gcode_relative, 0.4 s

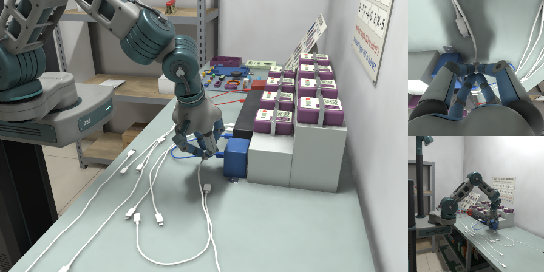R 528 -56 873, 7 39 -92, -66 71 25, 7, tips 0 -15 158, 17 0 158, 0 10 158, -10 0 158. Base. Camera 743 -795 1276, -26 86 -44, 96 28 -1

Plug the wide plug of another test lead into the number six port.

G91 G1 X-7.0 Y59.8 Z13.1 A-2.7 B1.1 C-16.5 S0.0
M100 (thumb) 0.0 2.3 -1.2
M100 (index) -4.7 0.0 -2.8
M100 (middle) 0.0 -5.5 -2.4
M100 (ring) 5.3 0.0 -2.6
